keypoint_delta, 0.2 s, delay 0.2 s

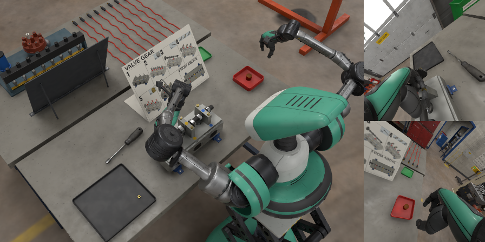R 363 1154 1270, 0 100 0, -43 0 90, 23, tips 15 21 125, 15 73 125, 6 44 74, -10 40 66, -21 39 59. L -98 1251 891, 0 100 0, 63 0 78, 0, tips 18 -36 105, 19 -56 108, 7 -43 67, -9 -40 59, -21 -40 54. Base. Camera 1404, -1 80 61, 100 2 0

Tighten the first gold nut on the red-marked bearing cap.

R500500499498500505502500497t500500500i500500500m500500500r500500499l501500500 L497499500508500485493501516t500493497i501508496m500499497r499499498l500499498 B500500500
